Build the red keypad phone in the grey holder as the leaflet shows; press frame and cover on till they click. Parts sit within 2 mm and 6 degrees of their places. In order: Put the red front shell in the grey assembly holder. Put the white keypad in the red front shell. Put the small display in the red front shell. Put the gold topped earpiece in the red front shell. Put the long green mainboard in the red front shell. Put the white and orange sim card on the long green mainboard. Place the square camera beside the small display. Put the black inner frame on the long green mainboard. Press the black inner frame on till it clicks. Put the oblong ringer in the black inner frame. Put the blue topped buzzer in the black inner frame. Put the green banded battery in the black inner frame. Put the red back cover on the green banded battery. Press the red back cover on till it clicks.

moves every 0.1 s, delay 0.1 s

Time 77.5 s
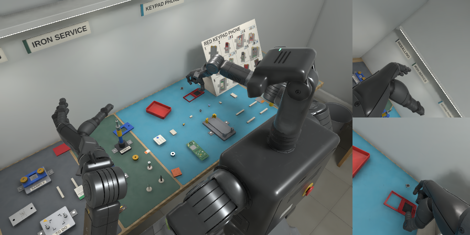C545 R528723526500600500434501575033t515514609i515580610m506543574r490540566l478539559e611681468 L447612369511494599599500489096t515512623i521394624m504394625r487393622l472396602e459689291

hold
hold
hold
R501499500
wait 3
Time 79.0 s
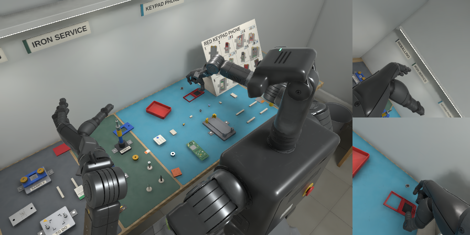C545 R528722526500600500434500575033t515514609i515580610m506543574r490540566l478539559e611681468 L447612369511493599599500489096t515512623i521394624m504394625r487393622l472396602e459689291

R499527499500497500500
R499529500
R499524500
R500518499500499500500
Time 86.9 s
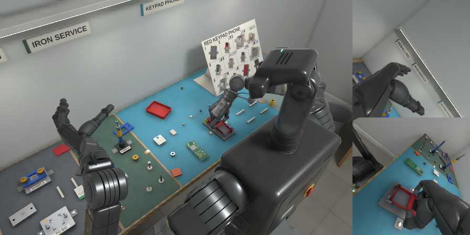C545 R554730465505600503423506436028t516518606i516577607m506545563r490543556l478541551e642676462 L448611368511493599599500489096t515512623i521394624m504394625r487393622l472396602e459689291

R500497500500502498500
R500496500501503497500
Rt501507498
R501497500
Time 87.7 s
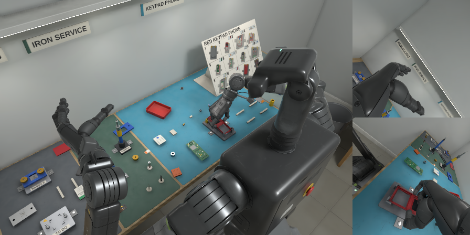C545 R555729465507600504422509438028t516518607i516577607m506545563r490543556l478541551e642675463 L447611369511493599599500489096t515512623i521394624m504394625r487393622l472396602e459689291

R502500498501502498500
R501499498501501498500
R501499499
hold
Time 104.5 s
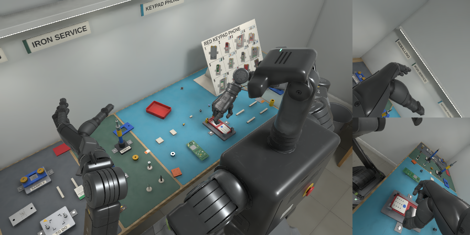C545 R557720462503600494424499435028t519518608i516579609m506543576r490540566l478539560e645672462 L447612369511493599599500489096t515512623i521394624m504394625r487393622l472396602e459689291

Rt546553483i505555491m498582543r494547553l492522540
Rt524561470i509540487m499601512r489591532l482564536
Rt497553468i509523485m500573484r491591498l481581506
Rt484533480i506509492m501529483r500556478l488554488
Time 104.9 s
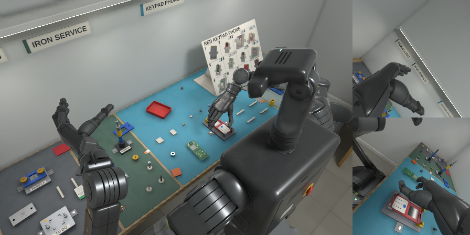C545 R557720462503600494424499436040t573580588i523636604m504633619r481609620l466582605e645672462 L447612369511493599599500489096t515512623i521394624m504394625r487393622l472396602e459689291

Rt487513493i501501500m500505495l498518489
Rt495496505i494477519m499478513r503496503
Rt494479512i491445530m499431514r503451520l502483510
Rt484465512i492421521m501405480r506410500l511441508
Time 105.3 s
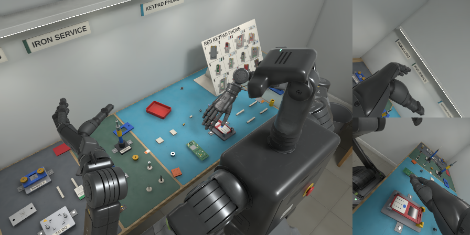C545 R557720462503600494424499435016t558598579i522627612m504632618r483636607l460616591e645672462 L447612369511493599599500489096t515512623i521394624m504394625r487393622l472396602e459689291

Rt472457502i497436507m503428454r507414460l516426479
Rt473464494m502469457r505453451l513448460
Rt481477494i501488498r502488470l508482467
Rt490490496m500499494l503498487
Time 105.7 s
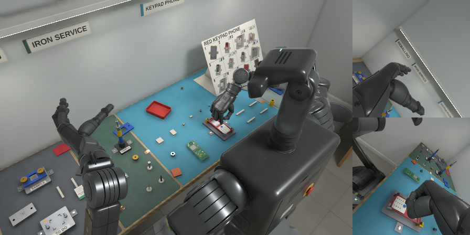C545 R557720462503600494424499435000t528551583i517554626m506544579r490540574l476539569e645672462 L447612369511493599599500489096t515512623i521394624m504394625r487393622l472396602e459689291

Rt496496499m500500497r500500494l501500494
R501505500502500501500t498498499i500496499
R502514499505500503500i500497499
R502519498506500503500
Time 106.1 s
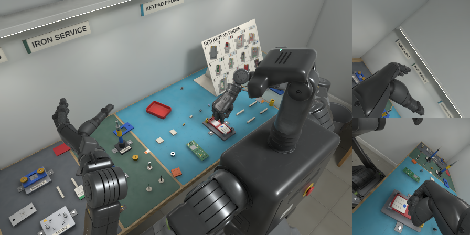C545 R557721462502600496424499435000t521545581i517550625m506543574r490540567l478539560e646673462 L447612369511493599599500489096t515512623i521394624m504394625r487393622l472396602e459689291

R501518499
R500512500
hold
R501503500i500499500
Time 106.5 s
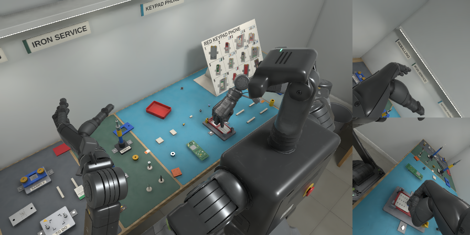C545 R557727462500600500424500435000t521544580i517547624m506543574r490540566l478539560e647674461 L447611369511493599599500489096t515512623i521394624m504394625r487393622l472396602e459689291

R502503499i500501500
R503503498
R504502498
R504501498
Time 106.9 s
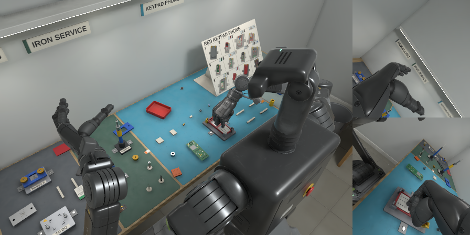C545 R558727461500600500424500435000t521544580i518545623m506543574r490540566l478539560e648674460 L447612369511493599599500489096t515512623i521394624m504394625r487393622l472396602e459689291

R504501498
R503501497
R503501497
hold
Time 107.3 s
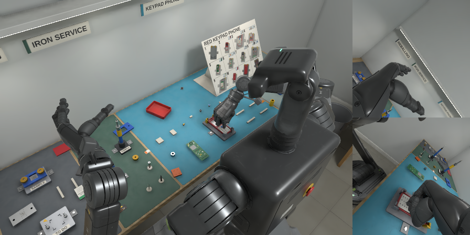C545 R559727460500600500424500435000t521544580i518545623m506543574r490540566l478539560e649673460 L447612369511493599599500489096t515512623i521394624m504394625r487393622l472396602e459689291

R502501499i499504501
R501498500
R500492500
R498484502i499504502
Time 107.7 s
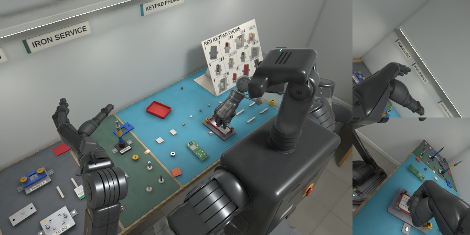C545 R559727460500600500424500435000t521544580i518546624m506543574r490540566l478539560e650673460 L447612369511493599599500489096t515512623i521394624m504394625r487393622l472396602e459689291

R496477505i500502501
R494476507
R494479507
R495485506
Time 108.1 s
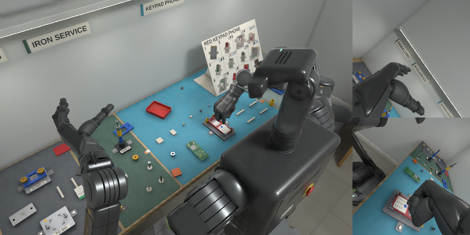C545 R558719461500600500424500436000t521544580i517548625m506543574r490540566l478539560e649671461 L447611369511493599599500489096t515512623i521394624m504394625r487393622l472396602e459689291

hold
R499497501
hold
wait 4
R498508504
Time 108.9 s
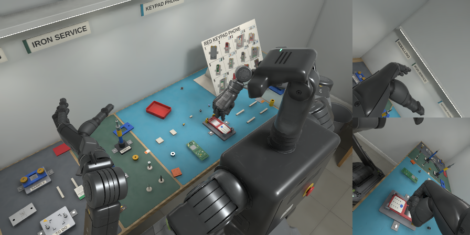C545 R557716462500600500424500435000t521544580i518548625m506543574r490540566l478539560e647671462 L447611369511493599599500489096t515512623i521394624m504394625r487393622l472396602e459689291

R495515507
R494521508
R494521507
R496518505
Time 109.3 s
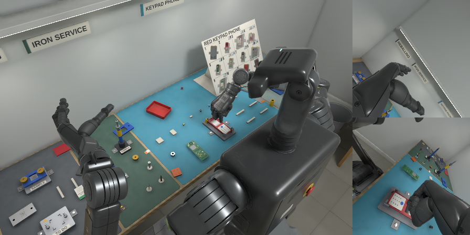C545 R555722465500600500424500435000t521544580i518548625m506543574r490540566l478539560e645673462 L447612369511493599599500489096t515512623i521394624m504394625r487393622l472396602e459689291

R498513502
R500507501
hold
R501500499
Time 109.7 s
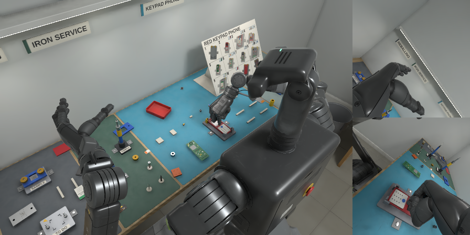C545 R554727466500600500424500436000t521544580i518548625m506543574r490540566l478539560e644676462 L447612369511493599599500489096t515512623i521394624m504394625r487393622l472396602e459689291

R501499498
R502499498
R502499498
hold
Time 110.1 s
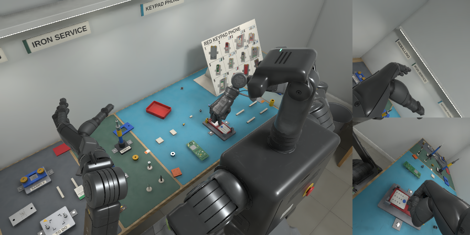C545 R555727465500600500424500435000t521544580i518548625m506543574r490540566l478539560e644676462 L447612369511493599599500489096t515512623i521394624m504394625r487393622l472396602e459689291

R502500499
R502500498
R502500498
R502501498
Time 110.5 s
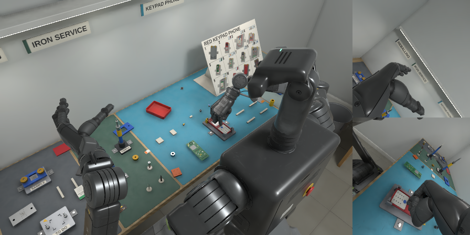C545 R556727464500600500424500435000t521544580i518548625m506543574r490540566l478539560e645675461 L447612369511493599599500489096t515512623i521394624m504394625r487393622l472396602e459689291

R502501498
R501496499
R500488500e501493502
R497480504e498491504
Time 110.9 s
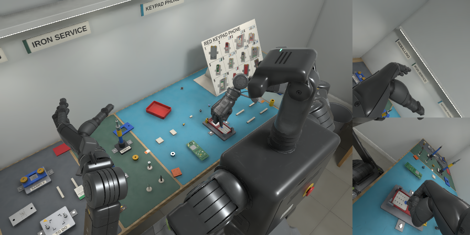C545 R556727463500600500424500435000t521544580i518548625m506543574r490540566l478539560e646675461 L447612369511493599599500489096t515512623i521394624m504394625r487393622l472396602e459689291

R495476506
R494478507
R495482506
R497490504
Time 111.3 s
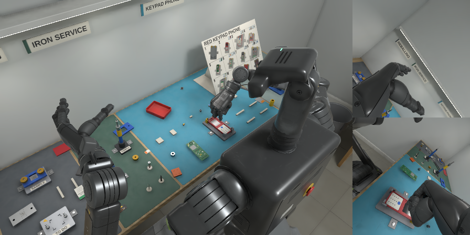C545 R554718466500600500424500435000t521544580i518548625m506543574r490540566l478539560e644672463 L447612369511493599599500489096t515512623i521394624m504394625r487393622l472396602e459689291

R498495502
hold
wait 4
Rt500500502i499503501
Rt499498518i498517504
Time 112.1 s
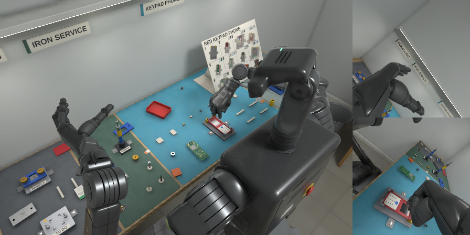C545 R554716466500600500424500435000t521544580i518548625m506543574r490540566l478539560e643672463 L447612369511493599599500489096t515512623i521394624m504394625r487393622l472396602e459689291

Rt497481538i497538504
Rt495458540i498548499l501500500
Rt496449522i500539495
hold
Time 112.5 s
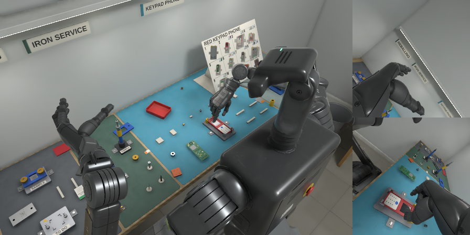C545 R554716466500600500424500435037t517516624i515591628m506543574r490540566l478539560e643672463 L447612369511493599599500489096t515512623i521394624m504394625r487393622l472396602e459689291

Rt499481498
hold
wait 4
R507489506t500507501i500499500
R515479512501500501500t500513501i500494500
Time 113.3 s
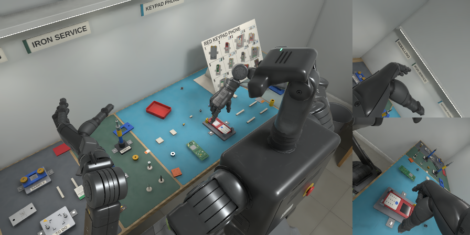C545 R554716466500600500424500435070t515488623i515601625m506543574r490540566l478539560e643672463 L447612369511493599599500489096t515512623i521394624m504394625r487393622l472396602e459689291

R530476524507500505500t500514500i500491500
R542483531515499509500t500512495i500493498
R549490535523499511500t500512489i500491491
R547495534528500511500t500512484i500488483
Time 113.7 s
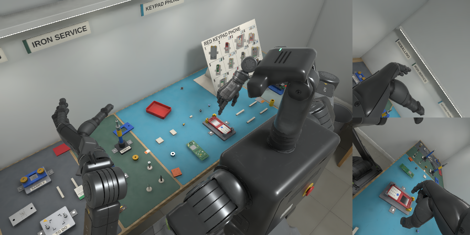C545 R564709475494599509424502435048t516504623i515591625m506543574r490540566l478539560e654665460 L447612369511493599599500489096t515512623i521394624m504394625r487393622l472396602e459689291

R548499536528500508500t501510487i501489484
R550500539525500505500t500505493i500497492
R552502543513500500500t500503498i500497498
R552504546500500497500t500502499i500497499r500500499l500500499
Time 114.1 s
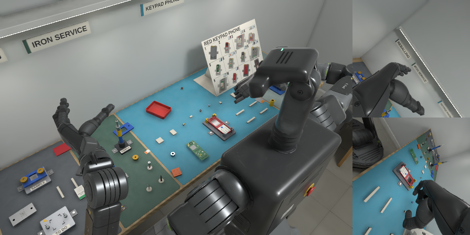C545 R583708490483589544423516438028t516517607i516577608m506543574r490540566l478539560e671646447 L448611369511493599599501489096t515512623i521394624m504394625r487393622l472396602e459689291

R548509546487499496500t500504499i501494498m500500497r500500497l501500498
R542513543480498497500t500501500i500499500m500500499r500501500l501500500
R538521538478498498500m500500501r500500501
R535532533481498499500l500500501
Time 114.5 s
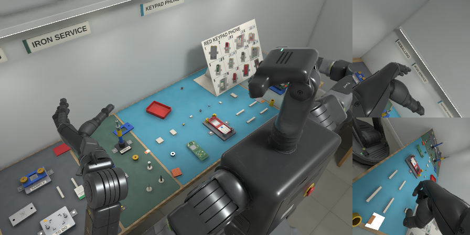C545 R602711506486593534424512436023t516520606i517573607m506543573r490540565l479539559e670648448 L448611369511493599599501489096t515512623i521394624m504394625r487393622l472396602e459689291

R528539526488499500500t500499500e470534521
R519537517494499500500e476525515
R510526509
R504513503
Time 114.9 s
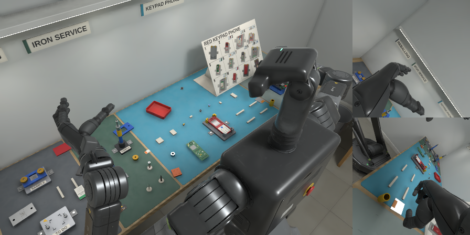C545 R614724516484597516425499434025t516519606i516574608m506543574r490540566l479539560e659662456 L448611369511494599599501489096t515512623i521394624m504394625r487393622l472396602e459689291

hold
hold
hold
hold
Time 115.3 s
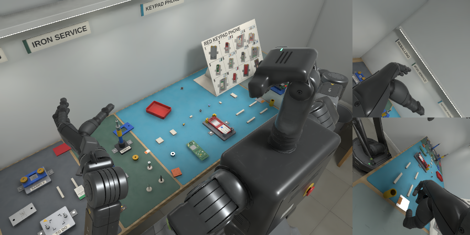C545 R615728517485598516426500433025t516519606i516574608m506543574r490540566l479539560e657664457 L448611369511493599599501489096t515512623i521394624m504394625r487393622l472396602e459689291

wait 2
R501505498500499500500
R503512495500498500500
R504518493500497500500
R505520494500497500500
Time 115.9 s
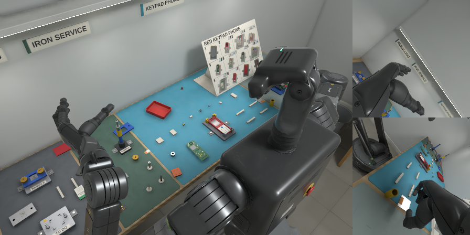C545 R616730516485598516426500432025t516519606i516574608m506543574r490540566l479539560e657665457 L448611369511493599599500489096t515512623i521394624m504394625r487393622l472396602e459689291

R503518496
R501513498
R500507499
R500503500500500499500
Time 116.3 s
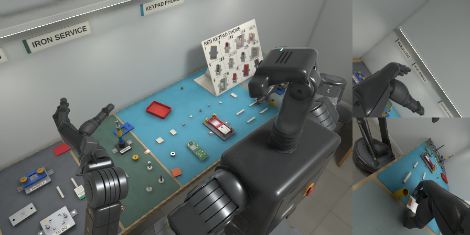C545 R617737515484597516428499430025t516519606i516574607m506543574r490540566l479539560e657667457 L448611369511493599599500489096t515512623i521394624m504394625r487393622l472396602e459689291

Ri500501501
hold
hold
Rt501504500i501496501
hold
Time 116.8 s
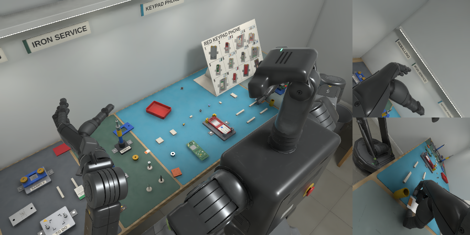C545 R617737515484598515428499430025t516519606i516574607m506543574r490540566l479539560e656668457 L448611369511493599599500489096t515512623i521394624m504394625r487393622l472396602e459689291

R501501500i500496501
Rt500502500i500496501
Rt500502500i500495501
R501502501t500503500
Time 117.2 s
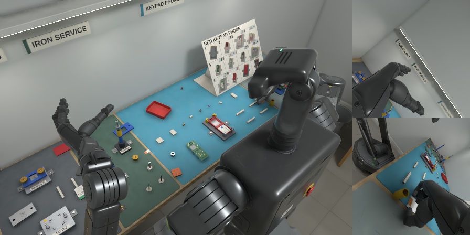C545 R617737514484598515428499430020t517523606i517572607m506543574r490540566l479539560e657667457 L447612369511493599599500489096t515512623i521394624m504394625r487393622l472396602e459689291

Ri500495500
Rt500500499i500498499m500500499
Rt500502498i501496498m500500497r500501498l500501498
Rt500504498i501495498r500500497l501500497
Rm500500497r500500497l501500497
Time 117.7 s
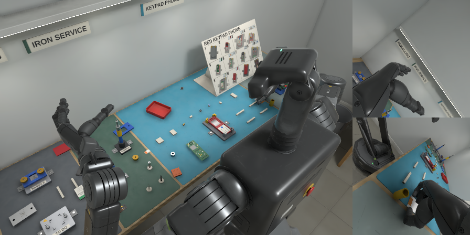C545 R617737514484598515428500430018t517524606i517570607m506543573r490540565l479539559e657667457 L447611369511493599599500489096t515512623i521394624m504394625r487393622l472396602e459689291

Ri501494499m500500497r500500497l501501497
Rm500500497r500500497l501500498
Rm500500497r500500497l500500498
Rm500500497r500500497l500500498
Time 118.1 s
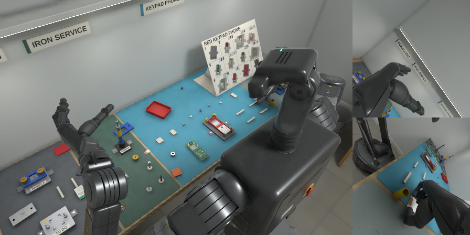C545 R617737514484598515428500430018t517524606i517571607m506544569r490540561l479540555e657667457 L447611369511493599599500489096t515512623i521394624m504394625r487393622l472396602e459689291

hold
Rm500500497r500501497l500501498
hold
R501499500
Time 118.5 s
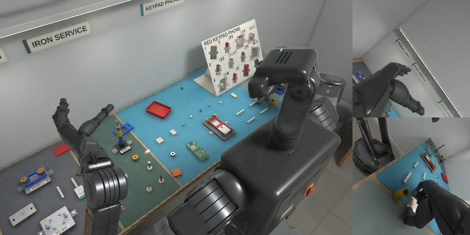C545 R617737514484598515428500430018t517524606i517571607m506544565r490541558l479540553e657667457 L447611369511493599599500489096t515512623i521394624m504394625r487393622l472396602e459689291

R501495500m500501498r499501499l500501499
R501488500
R500480501t500503499i500496499r500502499
R499476500t500501500i500497500m500500501r500501501l500500501
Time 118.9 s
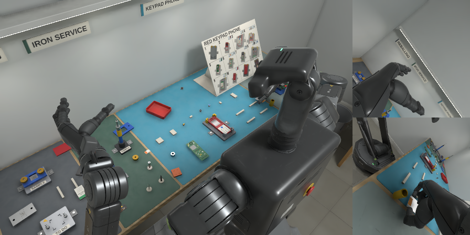C545 R618734515485598516428500430019t517524606i517570608m506545563r490542556l478541551e657666456 L448611369511493599599501489096t515512623i521394624m504394625r487393622l472396602e459689291

R499477500m500500503r500500502l501499502
R499483499t500502500i500498500r500499503
R499491500t500503499i500498499m500500502
Rt501504500i501496500m500499509r500498508l500498507
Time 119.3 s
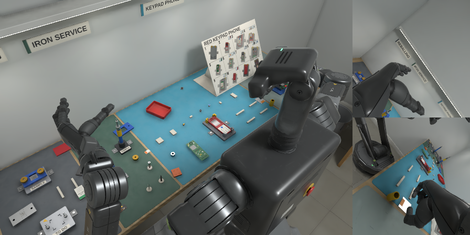C545 R617727514485598516428500430015t517526606i517567607m506545566r490542559l479541553e659663456 L448611369511493599599501489096t515512623i521394624m504394625r487393622l472396602e459689291

Rt501504501i501496501
Ri500496501
Rt500503500i500495500
Ri500495500
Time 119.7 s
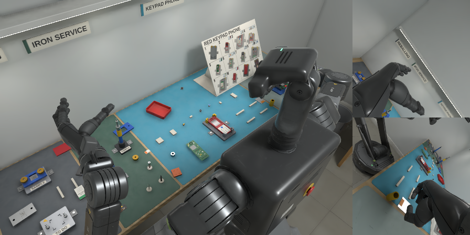C545 R617727515485598516428500430008t518530607i518562608m506543574r490540566l478539560e659663456 L448611369511493599599501489096t515512623i521394624m504394625r487393622l472396602e459689291

Rt500503500i501495500
Rt500503500i501495500
Rt500503500i501495500
Rt500503500i500495500
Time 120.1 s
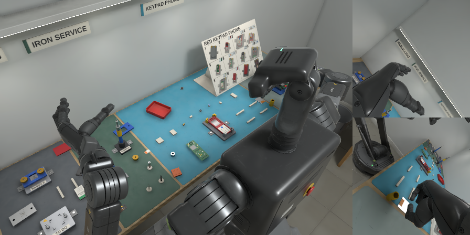C545 R617727515485598516428500430001t517534606i519556608m506543574r490540566l478539560e659663456 L448611369511493599599501489096t515512623i521394624m504394625r487393622l472396602e459689291

R499498500t500503500i500496500
R498494501t500503500
R496491503t500504500
R493496506t500504500
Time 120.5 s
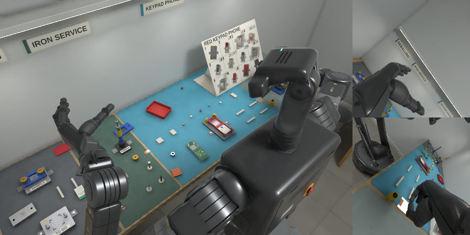C545 R617725515485598516428500430000t517537607i519552608m506543574r490540566l478539560e659663456 L448611369511493599599501489096t515512623i521394624m504394625r487393622l472396602e459689291

R491504508t500504500
R493506506t500500499i500498499
Rt501502498i501496498m500500499r500501499l501501499
Rm500500497r500500497l501500497
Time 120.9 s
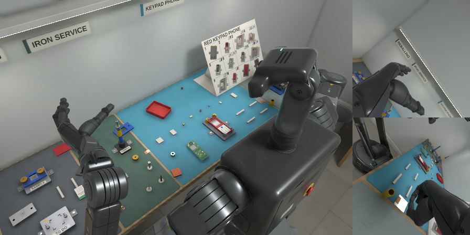C545 R615726517485598515428500430000t517539607i519552608m506543574r490540566l478539560e656665458 L448611369511493599599500489096t515512623i521394624m504394625r487393622l472396602e459689291

Rt500502499m500500497r500500497l501500497
Rt500502499m500500497r500500497
Rm500500497r500501498l500501498
Rr500501498
hold
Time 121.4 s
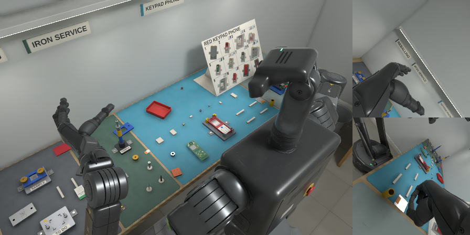C545 R615726517485598516428500430000t518539606i520551608m506544569r490541562l479540556e656665458 L448611369511493599599501489096t515512623i521394624m504394625r487393622l472396602e459689291

Rl500500499
hold
Ri500498499
Rt500500499i500501499
Rt499491501i498511500m500500502r500500502l500500502
Rt499485501i497521500r500499504l501499503
Rt499483500i497522500m500500502r500499505
Rt499487500m500500502r500500502l500500502
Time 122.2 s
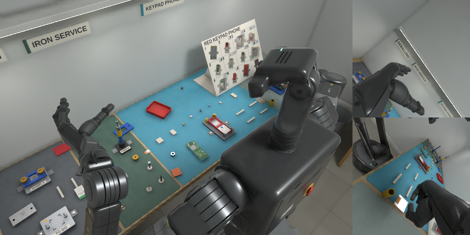C545 R615726517485598516428500430006t517531607i518562608m506543570r490540563l479539557e656665458 L448611369511493599599501489096t515512623i521394624m504394625r487393622l472396602e459689291

Rm500500504r500500501l500500502
Ri500501500
Ri500499500
R501503499500501500500
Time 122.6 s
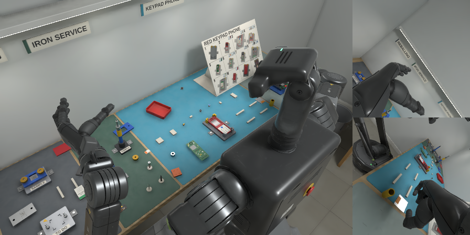C545 R615726517485598516428500430026t516519607i516576608m506543574r490540566l479539559e656665458 L448611369511493599599501489096t515512623i521394624m504394625r487393622l472396602e459689291

R503509496500504500500
R506516493500506500500
R507521491500507500500
R506521493500506500500
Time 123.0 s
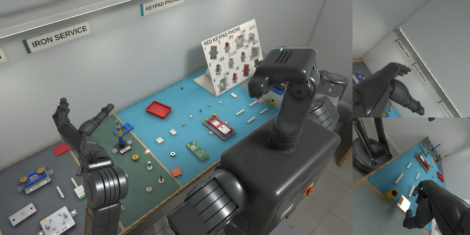C545 R616730516486598516425500434026t516519607i516575608m506543575r490540566l479539560e658665456 L448611369511493599599500489096t515512623i521394624m504394625r487393622l472396602e459689291

R503518496
R500512499
hold
hold
